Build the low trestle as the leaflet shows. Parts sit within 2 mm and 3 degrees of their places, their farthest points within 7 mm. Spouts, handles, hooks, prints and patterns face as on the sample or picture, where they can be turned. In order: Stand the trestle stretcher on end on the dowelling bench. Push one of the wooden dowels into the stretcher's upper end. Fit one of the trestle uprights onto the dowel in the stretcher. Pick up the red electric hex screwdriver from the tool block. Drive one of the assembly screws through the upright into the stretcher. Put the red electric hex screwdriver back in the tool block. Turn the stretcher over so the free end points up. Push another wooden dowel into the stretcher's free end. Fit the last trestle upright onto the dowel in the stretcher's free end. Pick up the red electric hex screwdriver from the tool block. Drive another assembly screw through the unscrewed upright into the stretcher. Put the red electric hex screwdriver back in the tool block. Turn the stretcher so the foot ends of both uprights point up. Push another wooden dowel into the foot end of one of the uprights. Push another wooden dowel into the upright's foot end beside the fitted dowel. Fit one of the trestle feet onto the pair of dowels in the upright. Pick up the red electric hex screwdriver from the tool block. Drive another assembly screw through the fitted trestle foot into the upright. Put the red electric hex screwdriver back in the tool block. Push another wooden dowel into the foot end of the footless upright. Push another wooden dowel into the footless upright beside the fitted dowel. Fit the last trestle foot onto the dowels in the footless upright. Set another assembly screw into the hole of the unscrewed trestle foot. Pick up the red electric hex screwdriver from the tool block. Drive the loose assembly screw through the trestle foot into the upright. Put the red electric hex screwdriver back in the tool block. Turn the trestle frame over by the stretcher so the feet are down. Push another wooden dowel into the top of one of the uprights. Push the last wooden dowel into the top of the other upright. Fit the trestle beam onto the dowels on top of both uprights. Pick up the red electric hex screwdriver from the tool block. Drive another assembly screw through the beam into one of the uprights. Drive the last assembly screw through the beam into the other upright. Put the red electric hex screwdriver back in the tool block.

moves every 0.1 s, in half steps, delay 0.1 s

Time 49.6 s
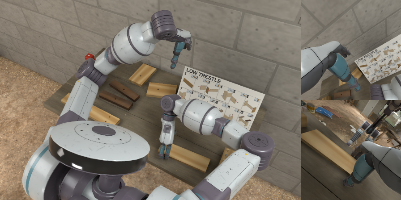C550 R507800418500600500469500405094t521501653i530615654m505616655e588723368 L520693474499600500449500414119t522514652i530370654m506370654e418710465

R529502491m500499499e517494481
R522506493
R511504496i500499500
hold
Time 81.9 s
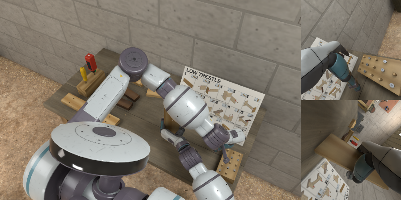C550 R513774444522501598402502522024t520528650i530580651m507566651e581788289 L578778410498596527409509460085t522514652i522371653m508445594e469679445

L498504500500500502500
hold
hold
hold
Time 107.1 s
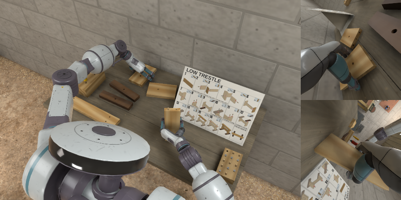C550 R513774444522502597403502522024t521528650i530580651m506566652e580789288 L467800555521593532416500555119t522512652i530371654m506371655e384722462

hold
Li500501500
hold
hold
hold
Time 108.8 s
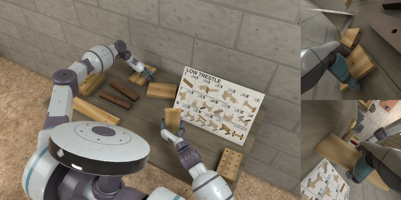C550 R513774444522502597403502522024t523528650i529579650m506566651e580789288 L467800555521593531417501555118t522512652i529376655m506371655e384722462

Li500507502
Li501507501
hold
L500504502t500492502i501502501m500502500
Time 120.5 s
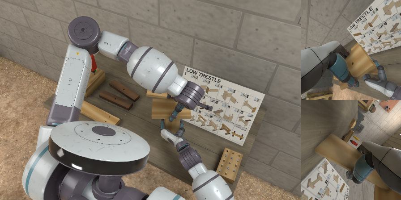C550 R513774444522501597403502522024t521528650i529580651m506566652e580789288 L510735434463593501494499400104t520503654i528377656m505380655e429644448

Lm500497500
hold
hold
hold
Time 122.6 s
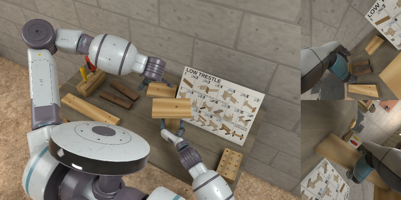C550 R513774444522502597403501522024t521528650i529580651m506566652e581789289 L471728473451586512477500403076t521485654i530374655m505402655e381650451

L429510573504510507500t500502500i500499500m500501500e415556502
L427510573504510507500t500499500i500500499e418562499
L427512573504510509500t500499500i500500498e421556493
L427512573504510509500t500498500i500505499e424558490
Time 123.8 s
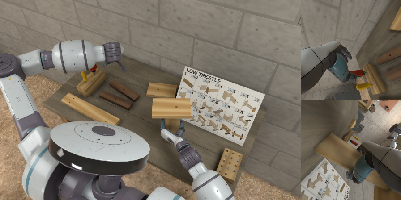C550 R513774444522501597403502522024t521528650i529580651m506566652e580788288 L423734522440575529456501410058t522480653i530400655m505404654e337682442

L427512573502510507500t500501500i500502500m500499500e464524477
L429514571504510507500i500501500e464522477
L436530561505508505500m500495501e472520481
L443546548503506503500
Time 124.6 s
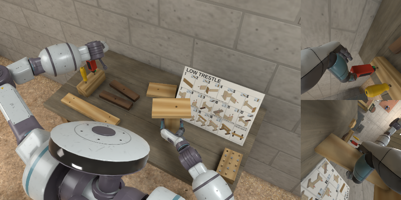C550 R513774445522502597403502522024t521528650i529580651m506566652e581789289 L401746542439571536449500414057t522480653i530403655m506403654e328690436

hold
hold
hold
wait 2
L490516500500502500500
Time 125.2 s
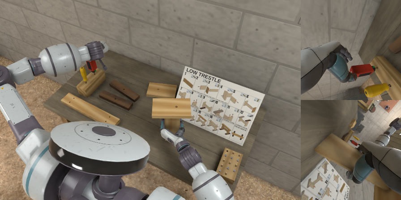C550 R513774444522502597403501522024t521528650i529580651m506566652e580789289 L401746542439571536449500414057t522480653i530403655m506403654e328690436

L477534501
L470544505500502500500
L471544511
L474538514
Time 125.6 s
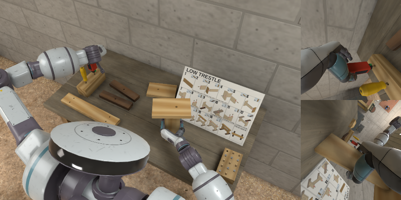C550 R513774444522502597403502522024t521528650i529580651m506566652e581789289 L396754543439571537448500414057t522480653i530403655m506403654e325693434

L479532511
L488516507
hold
L500500500
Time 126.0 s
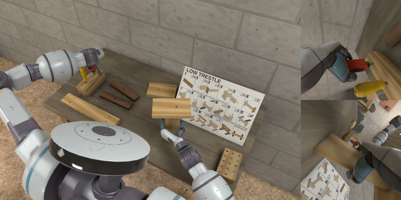C550 R513774444522502597403501522024t521528650i529580651m506566652e580789289 L392758545439571537448500414057t522480653i530403655m506403654e324695433

Lt500497500i500502500m500502500
Lt500494500i500505500m500505500
Li500505500m500505500
Lt500496500i500505500m500505500
Lt500496500i500505500m500505500
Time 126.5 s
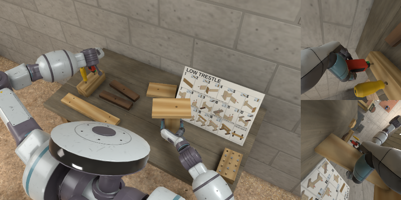C550 R513774444522502597403501522024t521528650i529580651m506566652e580789289 L393758545439571537448500414047t522475653i530408655m506408654e324695433

Li500505500m500505500
Lt500496500i500505500m500505500
Lt500501500i500505500m500505500
Lt500491498i500506499m500502499
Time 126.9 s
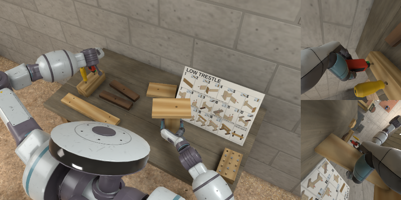C550 R513774444522502597403501522024t521528650i529580651m506566652e580789289 L393758545439571537448500414039t522473654i530413655m506414655e324695433

Lt502470492i500517495m500508497
Lt505453482i500528490m500514494
Lt506449479i499532488m500516494
Lt506449478i499534487m501518493
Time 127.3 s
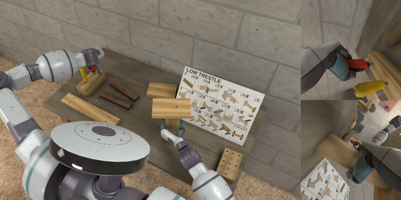C550 R513774444522502597403501522024t521528650i529580651m506566652e580789289 L393758545439571537448500414035t522470653i530415655m506414654e324695433

hold
hold
hold
L500478500e500490498
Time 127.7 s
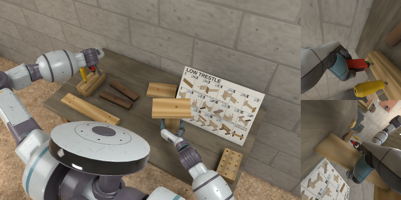C550 R513774444522502597403501522024t521528650i529580651m506566652e580789289 L393758545439571536448500414035t522470653i529415654m506414654e324695433

L500456500e495488495
L502436500e497486495
L502426499
L507412496
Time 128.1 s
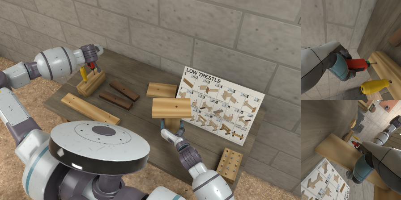C550 R513774445522502597403501522024t521528650i529580651m506566652e580789289 L393749545439571536448500415035t522470653i529415654m506414654e323692432

L515412489500504500500
L544436471500512500500
L573462452500518500500
L590476443500520500500
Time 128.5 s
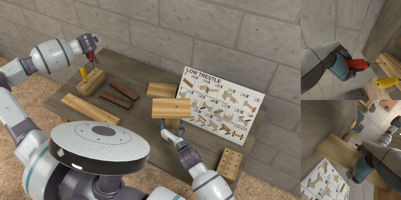C550 R513774445522502597403502522024t521528650i529580651m506566652e580789289 L399734541442571540443500418035t522470653i529415654m506415654e323690432

L592478442500520500500
L590480441500520500500
Rt503543486i500486497m501490496 L588482441500522500500
L588482441500522500500e521480515
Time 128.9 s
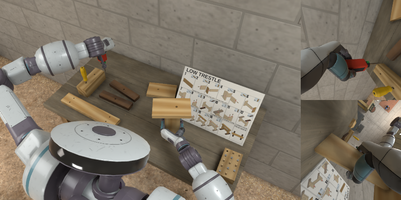C550 R513774445522502597403501522024t521528650i529580651m506566652e580789289 L422728527450570550429500430035t522470653i529415654m506415654e326689435

L588480441500522500500e528478519
L590478441500522500500e526476519
L590480441498522500500e534478522
L588480443498520500500e536474523
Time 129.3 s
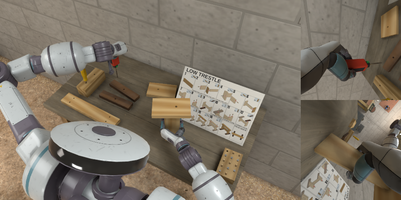C550 R513774445522502597403501522024t521528650i529580651m507566651e580789289 L439725516458570557419500441035t522470653i529415654m506415654e333684439

L588482443500522500500e538476523
L588480443500522500500e540476524
L588482441498522500500e544470523
L588480443498522500500e546472523
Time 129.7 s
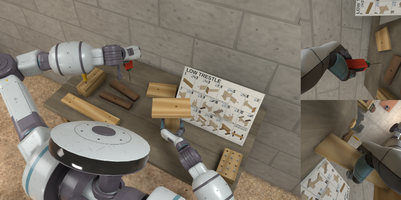C550 R513774445522502597403501522024t521528650i530580651m507566651e580789289 L459721504467570563411500454035t522470653i529415654m506415654e342678444

L588478443500522500500e552470523
L588480443500522498500e553468521
L588482443500522498500e555474521
L588478443500522500500e561470521
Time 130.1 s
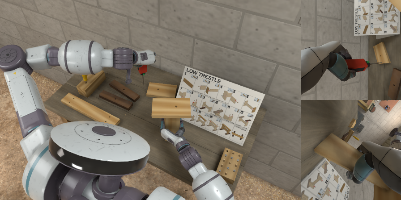C550 R513774445523502597403501522024t521528650i530580651m507566651e580789289 L479717491478570568405500470035t522470653i529415654m506415654e354671449

L588480443498522500500e563470519
L588478443500522500500e564470517
L587482445500522500500e564472515
L587480445500522498500e567476514
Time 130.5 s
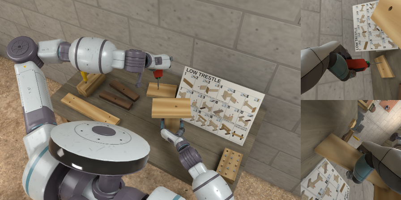C550 R513774444523502597403501523024t521528650i530580651m507566651e580789289 L501712478491570571401499488035t522470653i529415654m506415654e368665453

L587478445500522498500e567476512
L588480443498522500500e569476511
L586482442498522500500e568478508
L586480442500522498500e568480506
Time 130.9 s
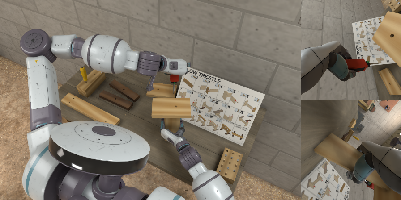C550 R513774445523502597403501523024t521528650i530580651m507566651e580789289 L519708467501570571400499502035t522470653i529415654m506415654e384659456

L586484442500524498500e569482504
L583490438500524500500e571486503
L578498430500524500500e569492502
L572508425500524498500e565498503
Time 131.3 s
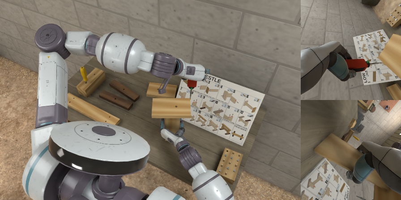C550 R513774444523502597403501523024t521528650i530580651m507566651e580789289 L538706454513570570402499519035t522470653i529415654m506415654e400656456

L564516421500524498500e561500502
L557524417500524500500e561506502
L549534415500524500500e559516504
L541540413499524498500e553516502
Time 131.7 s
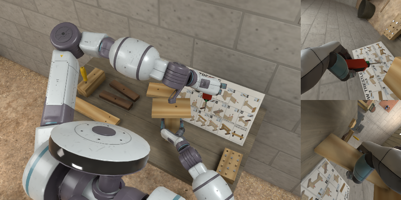C550 R513774444523502597403501522024t521528650i530580651m507566651e580789289 L552710436525570567407499536035t522470653i529415654m506415654e414657457

Rt505543486i500486497 L537544412499522498500e553518502
L534548411500522500500e557524503
L532548411500522500500e559528502
L533548413500522500500e562528498
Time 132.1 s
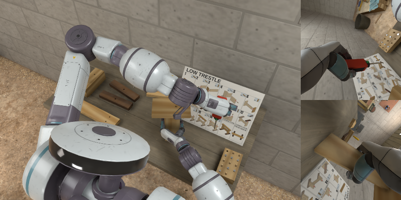C550 R513774444522502597403501522024t521528650i530580651m507566651e580789289 L561720416536570562414500551035t522470653i529415654m506415654e427662457

L533548413500524500500e563530496
L533548413498524500500e561528494
L533546415498522500500
L527548428500518500500
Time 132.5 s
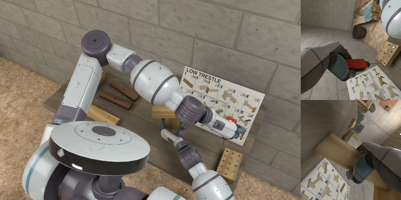C550 R513774444522502597403501522024t521528650i530580651m507566651e580789289 L569731397546570555424500565035t522470653i529415654m506415654e441668455

L519548447500514500500
L508542473
L502534492
L498516501t505450479
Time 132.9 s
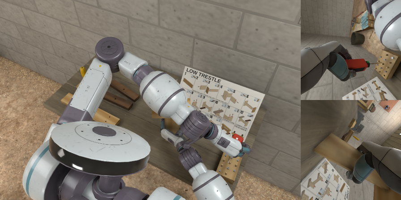C550 R513774444522502597403501522024t521528650i530580651m507566651e581789289 L573741387550570551429499571035t522470653i529415654m506415654e448676455

L498504501
hold
hold
hold
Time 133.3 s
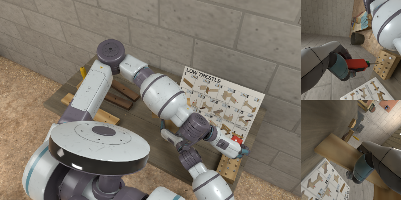C550 R513774444522502597403501522024t521528650i530580651m507566651e581789289 L573742387550570551429500571035t522470653i529415654m506415654e448677456

L500498500
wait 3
L505502489e511502496
L509508481e523504491
L506514483e517512496
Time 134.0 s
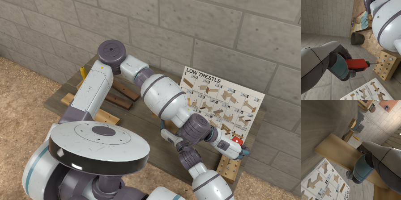C550 R513774445522502597403501522024t521528650i530580651m507566651e581789289 L574743386550570551429500571035t522470653i529415654m506415654e450677455

L502516492e508514500
L500512500e501510502
L500508502e502506500
L498504500e500506502
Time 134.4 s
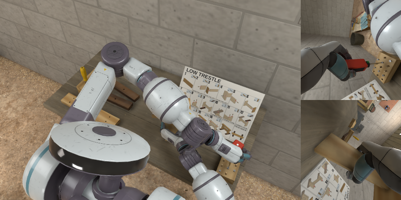C550 R513774445522502597403501522024t521528650i530580651m507566651e581788289 L574746385551570551429500571035t522470653i529415654m506415654e452680455

Le500500500
L500504500
hold
hold
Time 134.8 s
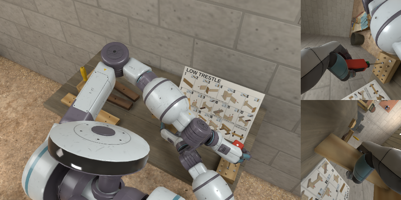C550 R513774444522502597403501522024t521528650i530580651m507566651e580788288 L574746384551570551429500571035t521470653i529415654m506414654e452680455

Rt506543486
hold
hold
hold
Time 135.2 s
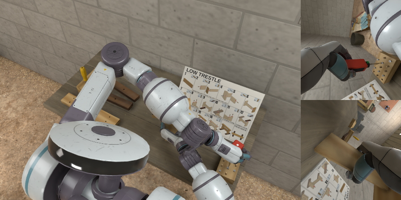C550 R513774444522502597403501522024t523528650i530580651m507566651e580788288 L574746384551570551429500571035t521470653i529415654m506414654e452680455

hold
hold
hold
hold
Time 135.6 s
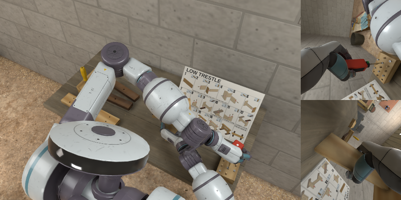C550 R513774444522502597403501522024t523528650i530580651m507566651e580788288 L574746384551570551429500571035t521470653i529415654m506414654e452680455

hold
hold
hold
hold
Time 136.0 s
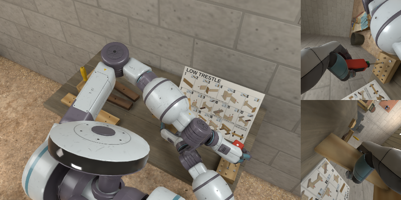C550 R513774444522502597403501522024t523528650i530580651m507566651e580788288 L574746384551570551429500571035t521470653i529415654m506414654e452680455

hold
hold
hold
hold
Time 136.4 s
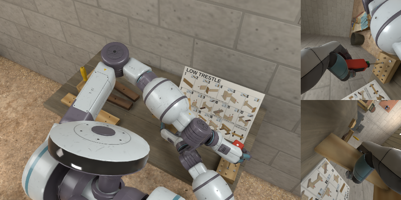C550 R513774444522502597403501522024t523528650i530580651m507566651e580788288 L574746384551570551429500571035t521470653i529415654m506414654e452680455

L500500502
L500496502
L500494502
L500492500
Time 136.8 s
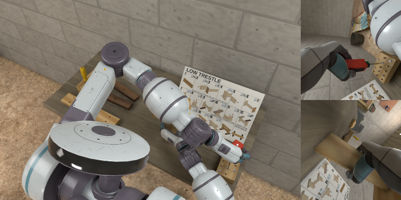C550 R513774444522502597403501522024t523528650i530580651m507566651e580788288 L574746385550570551429500571035t521470653i529415654m506414654e451679455

L498496500
L498502500
L500506500
Rt503543486 L500508500
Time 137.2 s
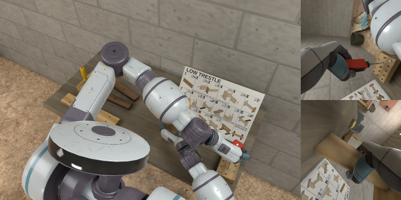C550 R513774444522502597403501522024t523528650i530580651m507566651e580788288 L574746384551570551429500571035t521470653i529415654m506414654e451680455

hold
L500502500
L500500500
hold
